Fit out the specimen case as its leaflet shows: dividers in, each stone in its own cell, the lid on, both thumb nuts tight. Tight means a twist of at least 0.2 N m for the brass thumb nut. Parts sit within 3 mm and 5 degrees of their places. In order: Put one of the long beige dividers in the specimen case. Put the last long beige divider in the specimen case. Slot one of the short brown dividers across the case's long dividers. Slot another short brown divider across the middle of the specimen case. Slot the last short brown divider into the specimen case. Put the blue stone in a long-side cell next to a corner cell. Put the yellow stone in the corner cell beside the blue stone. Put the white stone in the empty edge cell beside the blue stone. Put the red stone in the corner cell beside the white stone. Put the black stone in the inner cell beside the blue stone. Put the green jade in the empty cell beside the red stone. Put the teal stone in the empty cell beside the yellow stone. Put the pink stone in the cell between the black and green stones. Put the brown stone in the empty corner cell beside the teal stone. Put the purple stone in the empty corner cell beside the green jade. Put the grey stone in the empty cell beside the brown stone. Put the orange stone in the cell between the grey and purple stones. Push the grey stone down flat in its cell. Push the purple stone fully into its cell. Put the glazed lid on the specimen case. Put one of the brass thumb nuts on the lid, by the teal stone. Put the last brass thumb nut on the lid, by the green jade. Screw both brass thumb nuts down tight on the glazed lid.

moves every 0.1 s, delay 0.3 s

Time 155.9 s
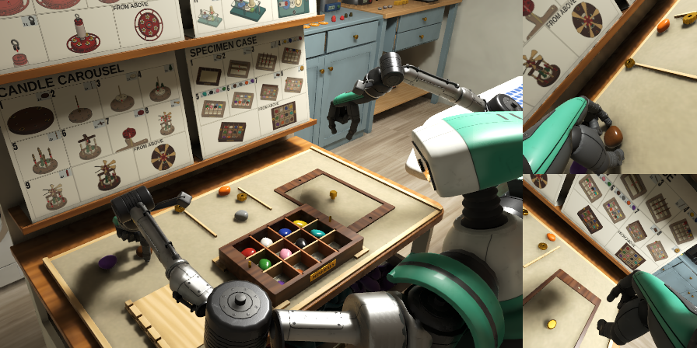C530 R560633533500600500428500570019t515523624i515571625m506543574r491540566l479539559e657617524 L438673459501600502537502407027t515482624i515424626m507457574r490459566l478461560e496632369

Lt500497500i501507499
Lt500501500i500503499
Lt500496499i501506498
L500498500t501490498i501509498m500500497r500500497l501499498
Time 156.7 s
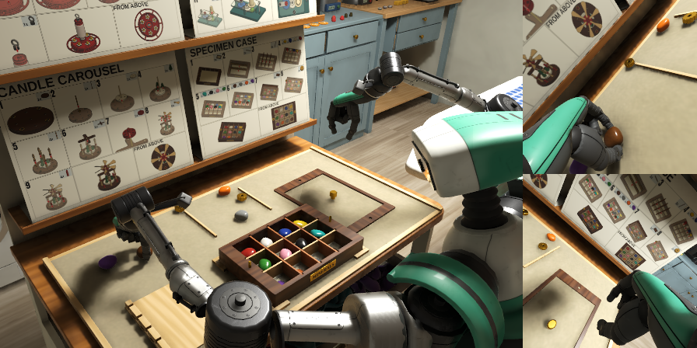C530 R560633533500600500428500570019t515523624i515571625m506543574r491540566l479539559e657617524 L438673459501600502537502407015t515476624i515435625m507457573r490459565l479461559e496633369

L515455500500504500500m500500497r500500497l500500498
L531462501499506500500m500500497r500500497l501499498
L545475501499506499500
L553488502500506499500m500500497r500499497l500499498
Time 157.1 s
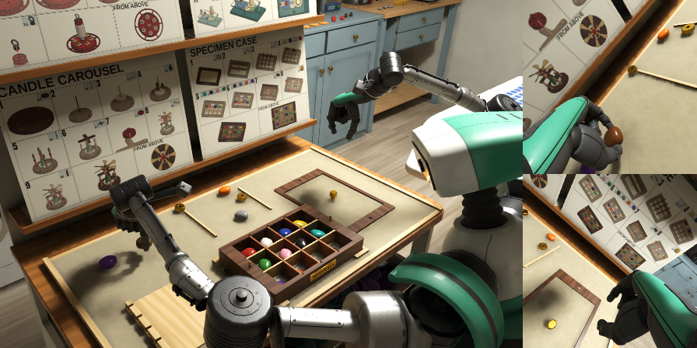C530 R559633533500600500428500570019t515523624i515571625m506543574r491540566l479539559e657617524 L439664459501600502536502407014t515475624i516435625m507456569r490460562l479460556e497629370

L556495502500506500500
L557500502499506500500
L558500502499506499500m500499498r499499498l500499498e504499483
L558500502500506499500e505498487
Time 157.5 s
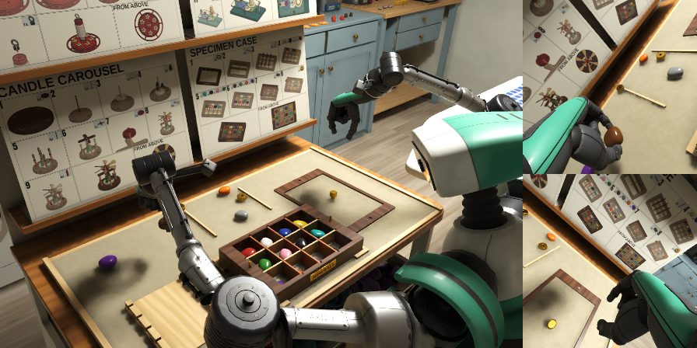C530 R560633533500600500428500570019t515523624i515571625m506543574r491540566l479539559e656617524 L458652459501600502527502404014t515475624i515435625m507456565r491459558l479459553e498626361

L558500502500506499500e504499489
L558501502500506499500e503498493
L558501503499506499500
L558500503500506499500
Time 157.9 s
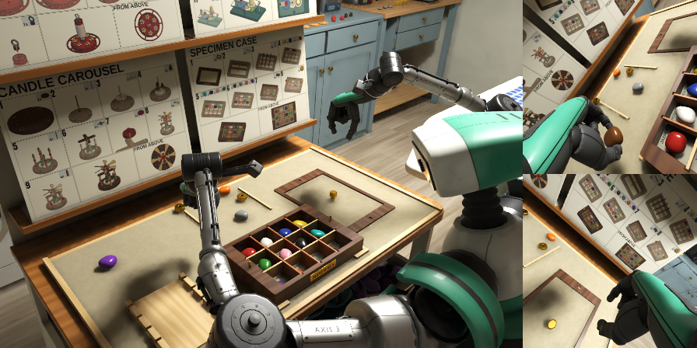C530 R560633533500600500428500570019t515523624i515571625m506543574r491540566l479539559e656617524 L479652459501600501520501402015t515475624i515435625m507456563r490458556l478458551e500626356

L558500502500506499500
L557500502500506499500
L557500503499506499500e499491510
L557500503499506499500e499488513
